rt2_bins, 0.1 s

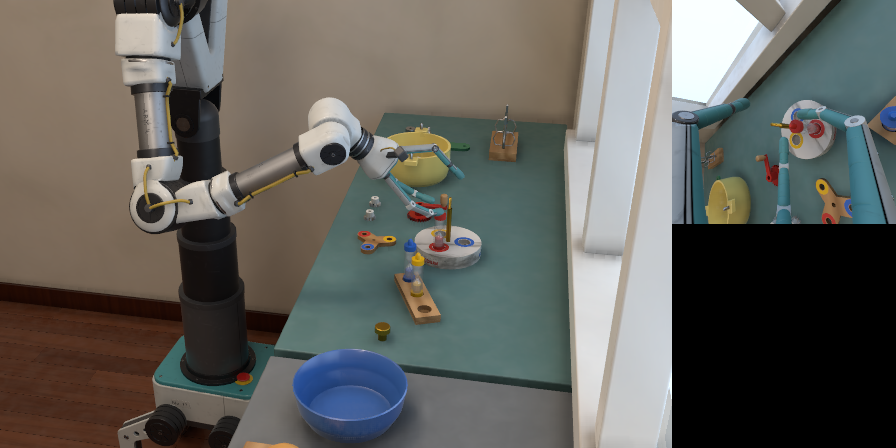R 576 -120 141, 67 37 -64, -56 -32 -77, 67, tips 0 -63 199, 25 14 199, -25 14 199. Base. Camera 814 -1703 927, -24 85 -47, 96 27 -1

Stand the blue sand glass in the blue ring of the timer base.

0 121 114 129 128 128 123 157 128 128 128 128 128 128 128 128 128 128 128 128
